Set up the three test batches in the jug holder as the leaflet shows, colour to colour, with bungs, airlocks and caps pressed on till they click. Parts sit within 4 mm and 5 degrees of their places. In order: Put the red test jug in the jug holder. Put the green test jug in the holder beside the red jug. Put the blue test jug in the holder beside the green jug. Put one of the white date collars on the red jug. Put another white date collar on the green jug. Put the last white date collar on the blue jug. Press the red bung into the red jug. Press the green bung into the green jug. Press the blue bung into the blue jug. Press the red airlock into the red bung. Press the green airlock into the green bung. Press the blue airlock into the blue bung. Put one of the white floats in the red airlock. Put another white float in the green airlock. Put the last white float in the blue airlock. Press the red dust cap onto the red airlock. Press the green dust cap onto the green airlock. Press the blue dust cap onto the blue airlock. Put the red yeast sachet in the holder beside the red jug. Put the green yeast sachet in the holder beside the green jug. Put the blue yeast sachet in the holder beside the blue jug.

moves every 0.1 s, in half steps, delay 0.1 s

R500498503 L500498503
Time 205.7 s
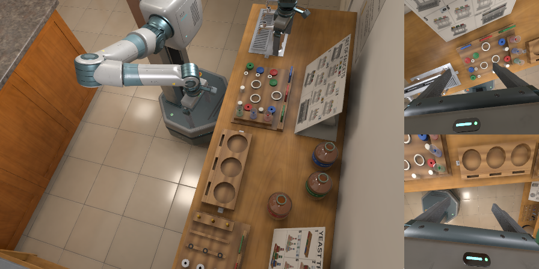C563 R462776415500600500450500413128e379687415 L557766493500600500450500413128e567711577

R500494503 L500494503
R499482501e504484499 L500484503e500488497
R497466503e504468499 L497468503e500472497
R497450503e504452499 L497450503e500454497
R499436504e504442501 L497436503e499444496
R500432503e504440501 L499432504e499442496
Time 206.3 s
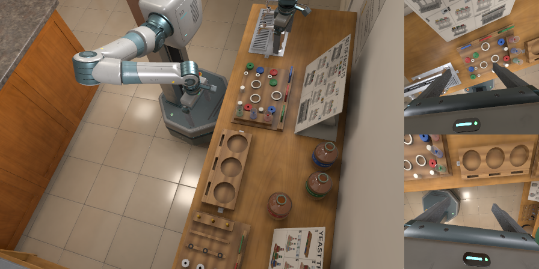C563 R462772415500600500450500413128e379683415 L557762493500600500450500413128e567708577

R500434503e506442500 L500434503e499442496
R500436503e506442500 L500436503e499444496
R500442503e504444499 L500442503e500446497
R499444501e506444497 L500444503e500448497
R497442503e506444497 L499444504e500446497
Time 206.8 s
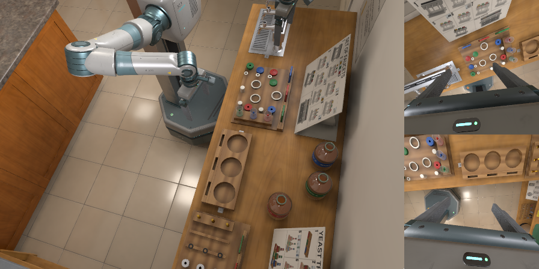C563 R462759415500600500450500413128e379672415 L557749493500600500450500413128e567696577

R499440504e504442499 L499442504e500444497
R499440504e506442500 L499442504e500446497
R499442504e507444499 L499444504e500448497
R500450503e507446496 L500450503e501452496
R500462503e508454494 L499462501e503460497
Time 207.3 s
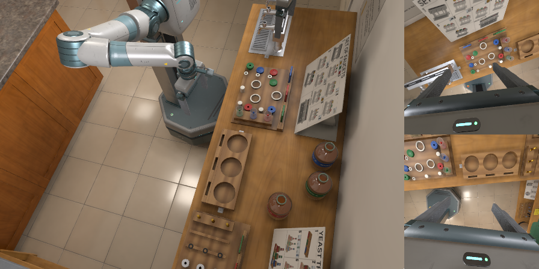C563 R462748415500600500450500413128e379661415 L557738493500600500450500413128e567685577

hold
hold
hold
hold
hold
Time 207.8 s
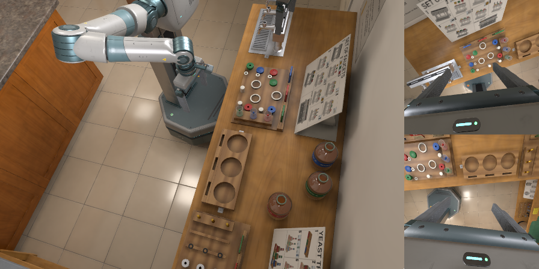C563 R462744415500600500450500413128e379655415 L557734493500600500450500413128e567680577

L499496504 B500498500
B501492500
B503485500
B504478499
B505471499
B506465499
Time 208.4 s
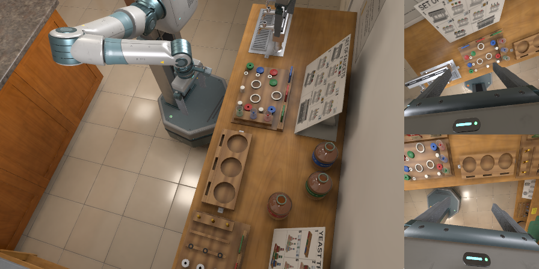C563 R460743410500600500450500414128e377655409 L555733488500600500450500413128e565679571

B507459499
B508453499
B509448499
B510444498
R497498500 B511441498
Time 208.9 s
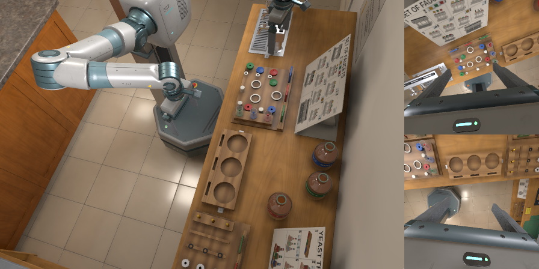C563 R451744387500600500450500414128e368655387 L547734465500600500450500414128e557679548

B511438498
B511435498
B512433498
B512432498
B512432498
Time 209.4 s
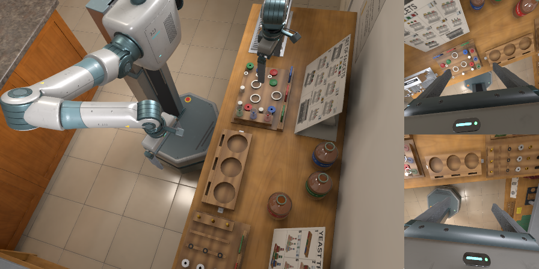C563 R437744354500600500449500414128e355655355 L534734431500600500449500414128e545679514

B512433498
B512434498
B511436498
B510439498
B510443498
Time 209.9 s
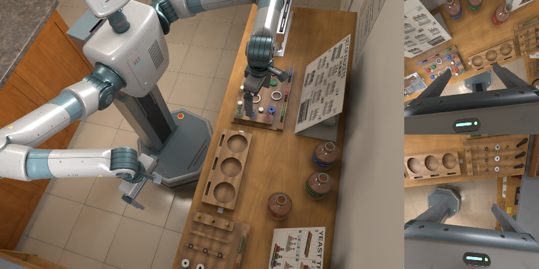C563 R423744319500600500448500414128e341655321 L520734395500600500448500414128e532679479

B509447499
B508451499
B508456499
B507463499
B506469499
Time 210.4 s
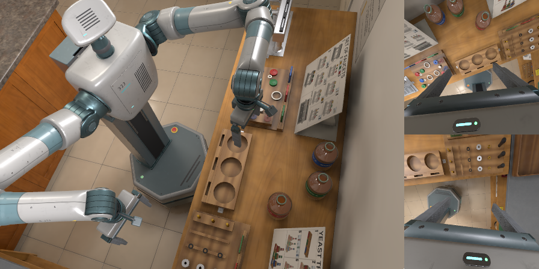C563 R412744292500600500448500415128e329655294 L509733368500600500448500415128e521679452

B504475499
B503482499
B502490500
hold
hold
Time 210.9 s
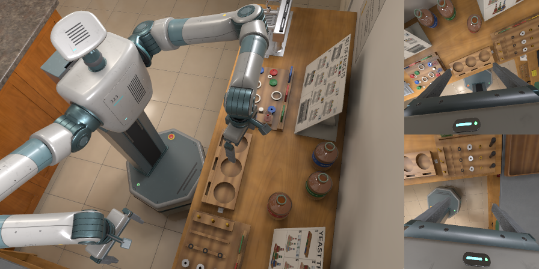C563 R407744280500600500448500415128e325655283 L504733356500600500448500415128e517679440

hold
hold
hold
hold
hold
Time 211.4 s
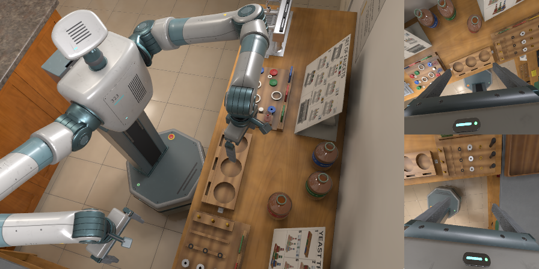C563 R407744281500600500448500415128e324655283 L505734356500600500448500415128e517679440

hold
L501500504500500500460
L510514493499500499460
L521530479499500499460
L535554464497498497466
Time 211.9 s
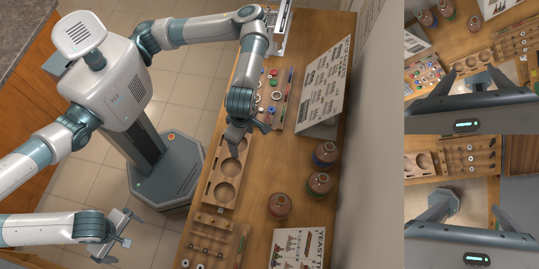C563 R407743281500600500448500415128e325655283 L505734356500600500448500415088e517680439

L549572453496498496500
L562592443494496492500
L567602435491496489500
L570610432493496487500
L572612430491496486500
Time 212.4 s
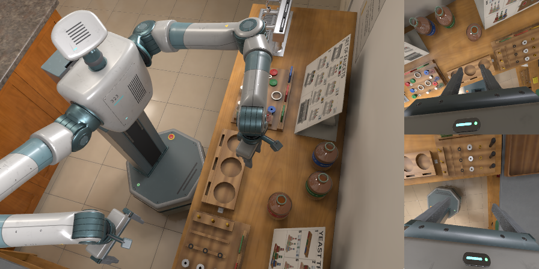C563 R407744281500600500448500415128e325655283 L515748346503600498449500414054e517688433

L575612427491496486500
L577610427491496486500
L576610429491496486500
L573606432491496486500
L560598442
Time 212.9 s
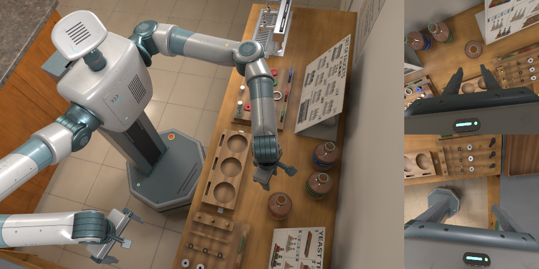C563 R407744281500600500448500415128e324655283 L530771332511599494452500412054e514702421

L549584453493498490500
L532566470
L518548484
L508526494
hold
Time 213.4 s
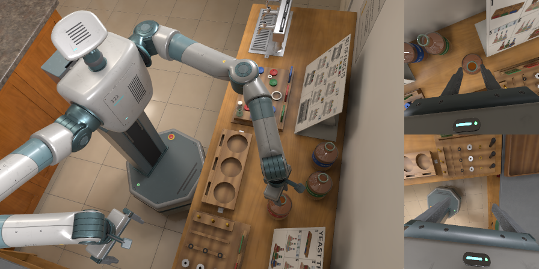C563 R407744281500600500448500415128e324655283 L539787322516598491453500412054e509712412

hold
L500500503
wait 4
L499496504
L497494506
hold
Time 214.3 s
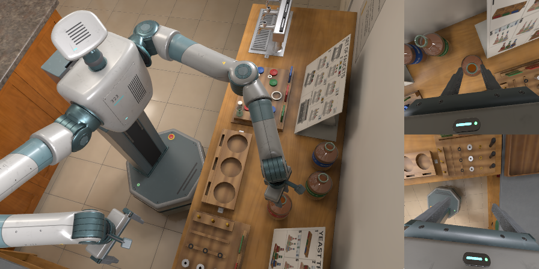C563 R407744281500600500448500415128e324655283 L539789322517598490453500412054e509714412

hold
hold
L500508503
L500520503500498497500
L499536501
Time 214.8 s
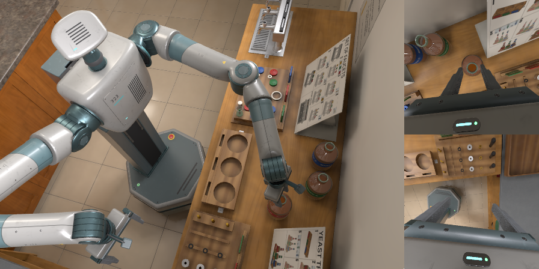C563 R407744281500600500448500415128e324655283 L539789322517598490453500412054e509713412

L499544501
L499546501500500500500
L499542504
L499530504
L499518504
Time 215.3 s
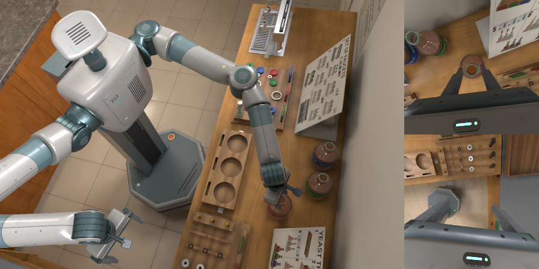C563 R407744281500600500448500415128e324655283 L539798322518598491453500412054e508718411

L499510501
hold
hold
L499498504500500500460
L499498504500500500460
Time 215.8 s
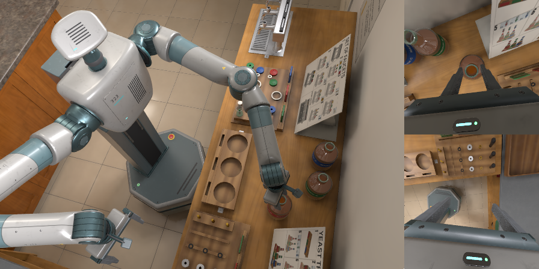C563 R407744281500600500448500415128e324655283 L539800322518598491453500412051e508720411

L499498504500500500463
hold
L499494504
L499482504
L497466509
L490452521
L480440540499498499500
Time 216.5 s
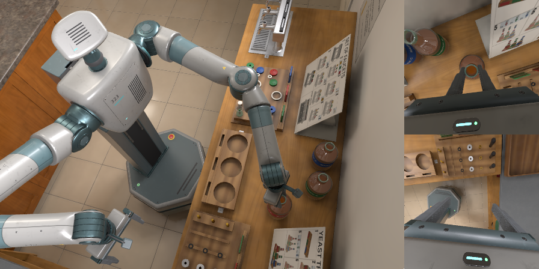C563 R407744281500600500448500415128e324655283 L539800322517598491453500412038e508719411

L464440568499496499500
L452448594499494499500
L443460615500492500500
L437468629500492500500e549468613
L432472638501490501500e543472616
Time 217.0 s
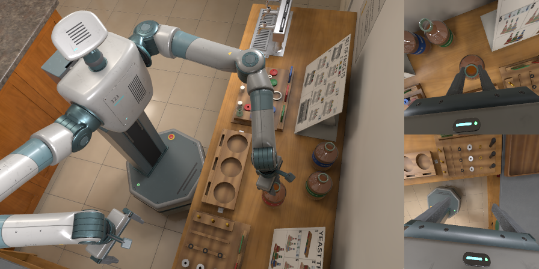C563 R407744281500600500448500415128e324655283 L533790335519598491456500410038e517712426

L429474640499490501500e536472612
R497498503 L429474640499488501500e529474607
L429476640500488500500e523478607
L429474640501488501500e518478602
L429474640501488501500e513480600
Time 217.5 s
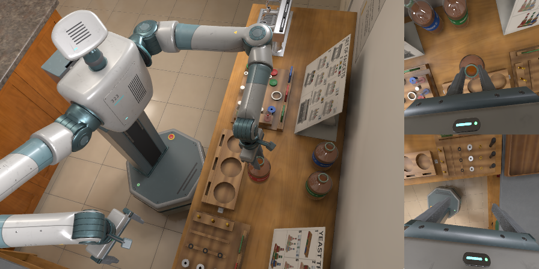C563 R407744281500600500448500415128e324655283 L519787361519598492462500407038e524706449

L429476640501490501500e511484603
L430480639500490500500e506490599
L434486629500492500500e502492589
L441494613500492500500e499496575
L452504591e499506561
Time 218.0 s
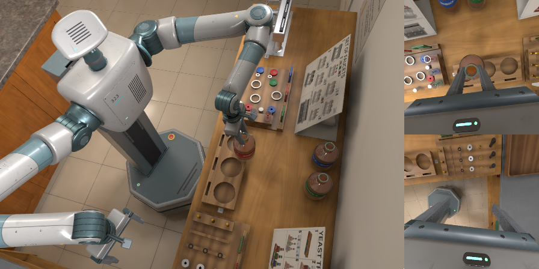C563 R407743281500600500448500415128e324655283 L506784388520598493469500405038e526704469

L464514568501496501500e500514545
L478520543e500518525
L487522524e500518511
L494518511e500514503
L496510504e500506497
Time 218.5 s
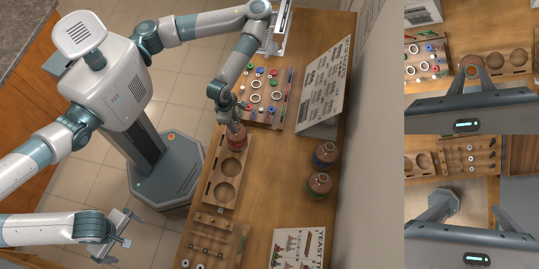C563 R407744281500600500448500415128e324655283 L499787400519598494472500404038e526706477

L497502503e500502497
Le500498497
hold
hold
L499494501
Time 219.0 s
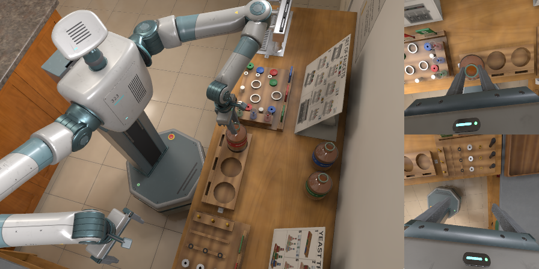C563 R407744281500600500448500415128e324655283 L499790401519598495472500404038e526707477

hold
L499494501499500499500
hold
L497496503
L497500503
L499506501
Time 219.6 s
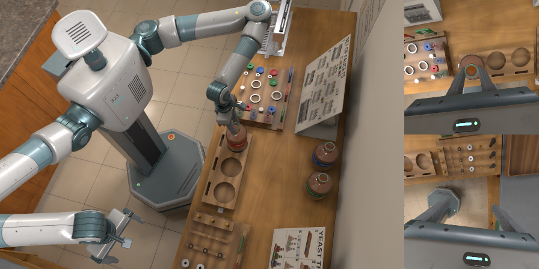C563 R407744281500600500448500415128e324655283 L499790401519598494472500404038e526708477

L499508501
L499506501
hold
hold
hold
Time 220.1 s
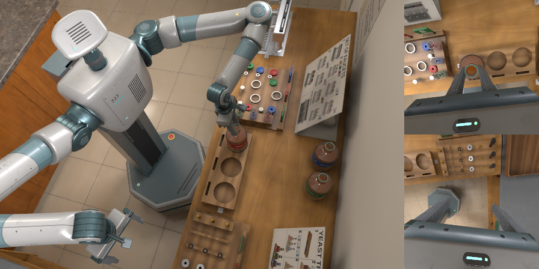C563 R407744281500600500448500415128e324655283 L499792400519598494472500404038e526709477

hold
L500504503
L500512503
L499518504
L497516503
L497510503
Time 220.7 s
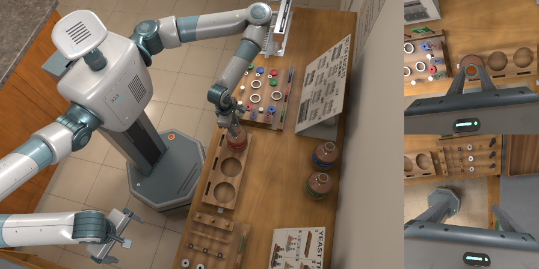C563 R407744281500600500448500415128e324655283 L499795401519598494472500404038e526711477

hold
L499498501
hold
hold
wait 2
L499500501500500500511
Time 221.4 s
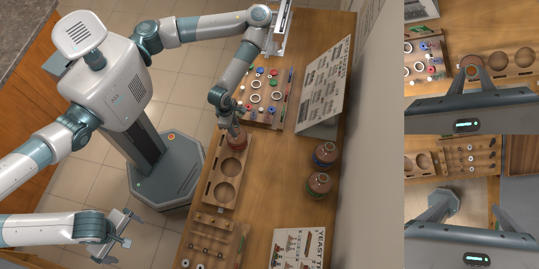C563 R407744281500600500448500415128e324655283 L499797401519598494472500404038e526713477

hold
hold
L499500504
L499494504
L499482504
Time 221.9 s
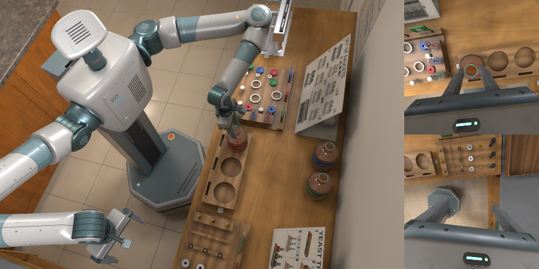C563 R407744281500600500448500415128e325655283 L499797400519598495472500404049e526713477

L500468503
L500452503
L511444494499500499505
L534446477e499460496
L563456456499502496500
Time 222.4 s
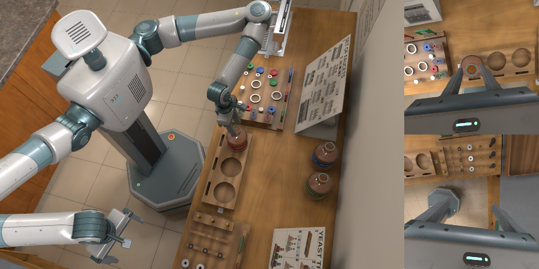C563 R407744281500600500448500415128e325655283 L500790400520598494472500404054e526709478

L592472436499502496500
L610484423497504494500
L621494417497504492500
L623498416496504490500
L624500414496504490500e500504446
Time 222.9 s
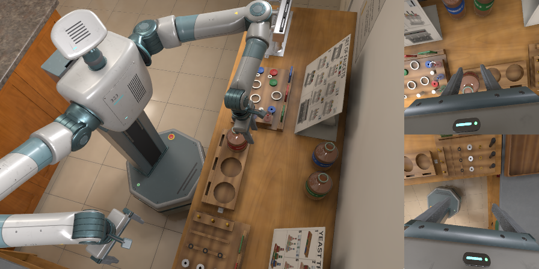C563 R407744281500600500448500415128e325655283 L519786386522597493470500405054e526705473

L625500413496504490500e498506439
L627498414496506487500e497508435
L625496413496506487500e494506429
L625494413494506489500
L627492414494504489500
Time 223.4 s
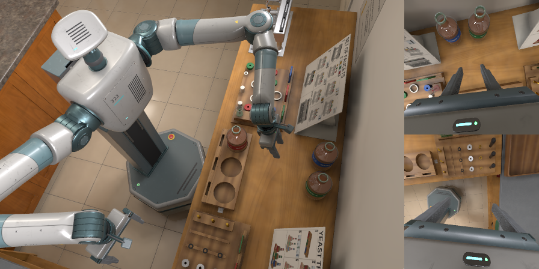C563 R407744281500600500448500415128e324655283 L544786369528596490467500406054e526706461

L627490414494504489500
L625492413494504489500
L623496416494504489500
L613502423496504490500
L597508433497504492500
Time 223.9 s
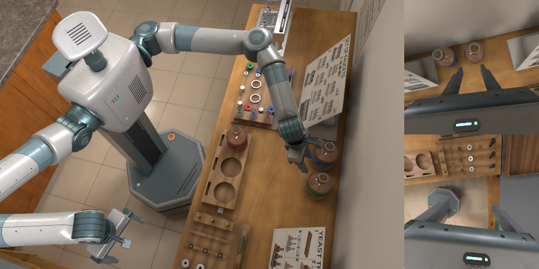C563 R407744281500600500448500415128e324656283 L569785352533594487464500407054e523709444

L575512450
L551518466497502494500
L530516481
L513512493499500496500
hold
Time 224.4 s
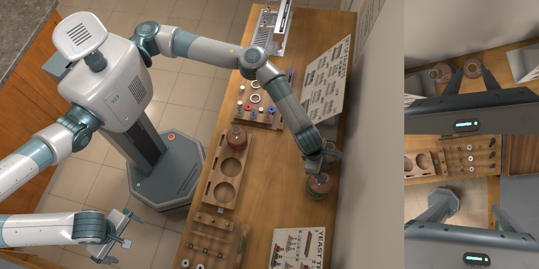C563 R407744281500600500448500415128e324656283 L581788343535593486462500407054e518714428

L501500501
hold
hold
hold
L499508501
L497520500
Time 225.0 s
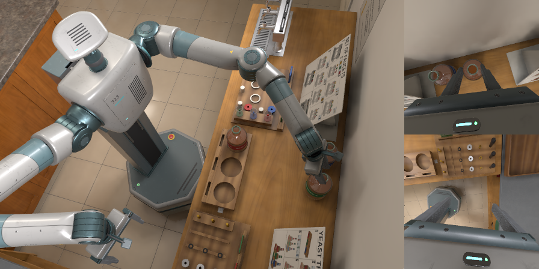C563 R407744281500600500448500415128e324656283 L582788343536592486463500407054e518715427

L497534500
L499544501
L500546503
L499542504
L499530504
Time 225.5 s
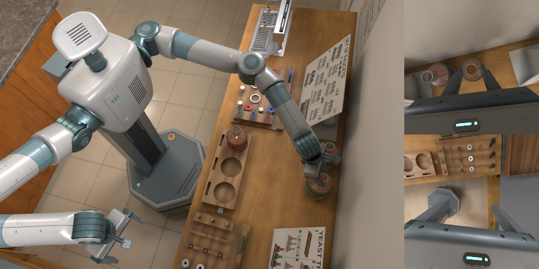C563 R407744281500600500448500415128e324656283 L582796342536592486463500407054e517719426

L499520504
hold
hold
hold
L497498503499500499460
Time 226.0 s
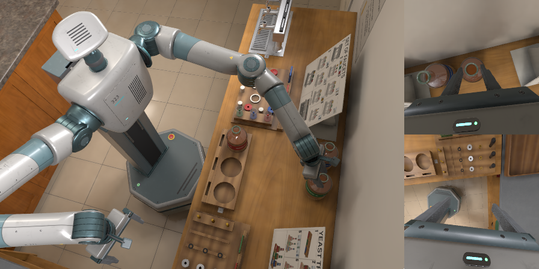C563 R407744281500600500448500415128e324656283 L582799342536592486463500407054e516721426

L497498503499500499460
L499498504500500500461
hold
L499494504
L499482504
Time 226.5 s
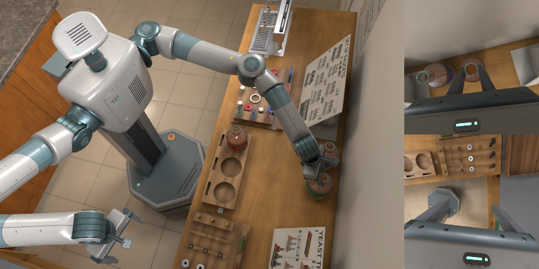C563 R407744281500600500448500415128e324656283 L582799342536592485462500407038e516721426

L496466504
L480452509
L459442513
L427444526
L404454535499498499500
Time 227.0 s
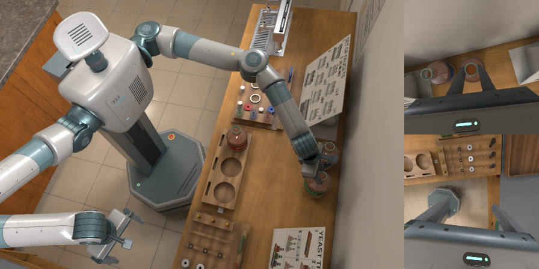C563 R407744281500600500448500415128e324656283 L579794343536592486463500407038e518718428

L384466540
L370474543499496501500
L362480546499496501500
L359480546500496500500
L357482548500494500500
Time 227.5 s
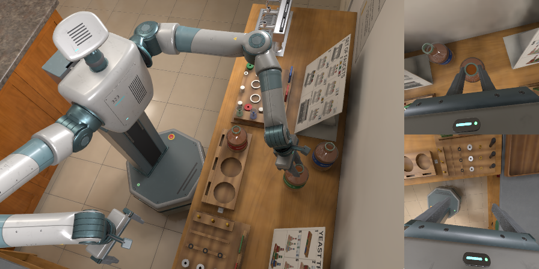C563 R407744281500600500448500415128e324656283 L556789350537592486465500406038e523710442

L357482548
L359478546499494501500
L359478546
L359474546500496500500
L359474546499496499500
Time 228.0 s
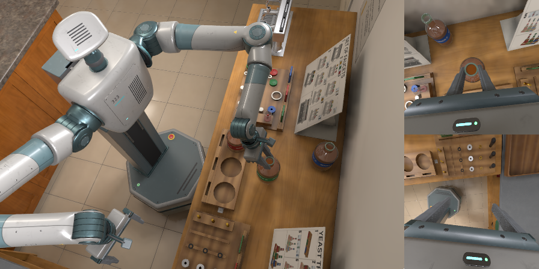C563 R407744281500600500448500415128e324656283 L528787359537592488468500405038e524707448

L359474546499496499500e493480476
L360476545499496499500
L372482542500496500500
L386490539
L408502530
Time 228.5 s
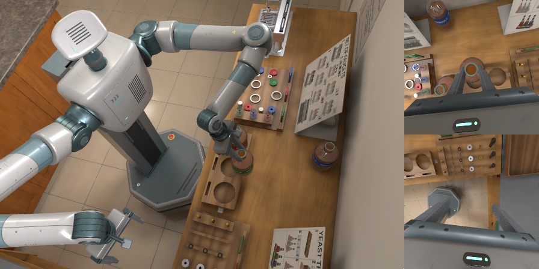C563 R407744281500600500448500415128e324655283 L501784367538592489471500404038e523703444

L429512523499498501500
L456518516
L476520510
L489516506
L493512504
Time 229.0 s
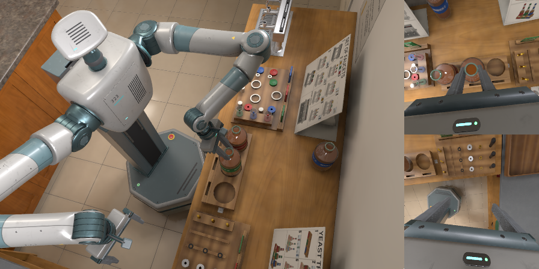C563 R407744281500600500448500415128e324655283 L491787370537592489472500404038e522706439

hold
L497498503500500497500
hold
hold
hold
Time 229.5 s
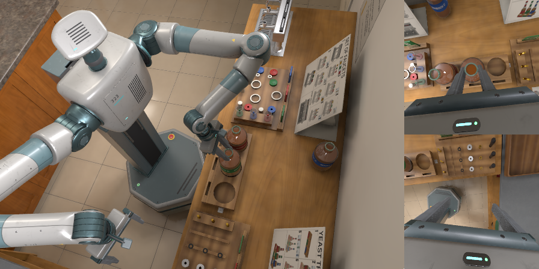C563 R407744281500600500448500415128e324655283 L490789370538592489472500404038e521708438

L500496503
L501502501
L501506501
L500508503
L500504503
hold
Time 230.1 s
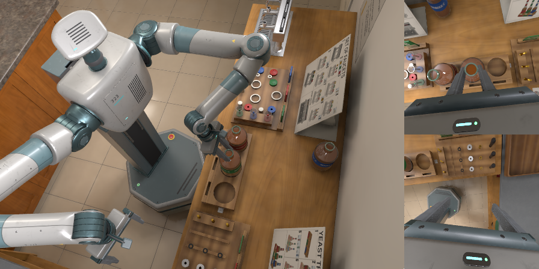C563 R407744281500600500448500415128e324655283 L491791370538592489472500404038e521709438

hold
hold
L497502503
L497512503
L497518503
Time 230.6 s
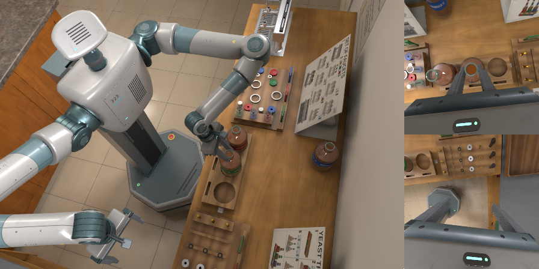C563 R407744281500600500448500415128e324655283 L491793370538592489472500404038e521710438

L499516504
L499508504
L499502504
L497498503
hold
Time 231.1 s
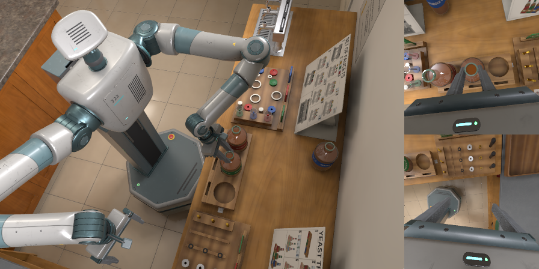C563 R407744281500600500448500415128e324655283 L491796370538592489472500404038e521713438

hold
hold
L500500503500500500511
hold
hold
hold
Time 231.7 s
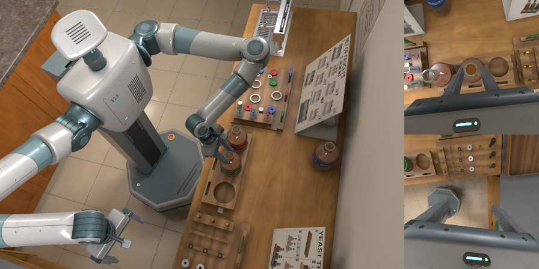C563 R407744281500600500448500415128e324655283 L491796370538592489472500404049e521713438

L500494503
L499482504
L499466504
L497452503
L514444503500500500505
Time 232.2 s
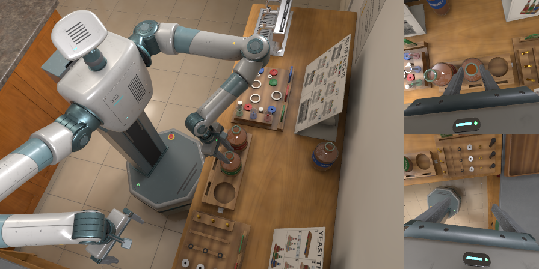C563 R407744281500600500448500415128e325655283 L491794370538592489472500404049e521712438

L538448504
L572458507500500503500
L605472508
L626484509500500503500e517480582
L634492509500500503500e515492576
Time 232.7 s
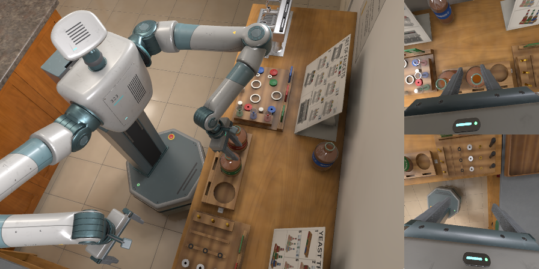C563 R407744281500600500448500415128e325655283 L502785371537592489472500404054e523705445

L637496509500500503500e512496571
L639500508500500503500e509502559
L640502509500500503500
L641502510500500503500
L640500512500500503500
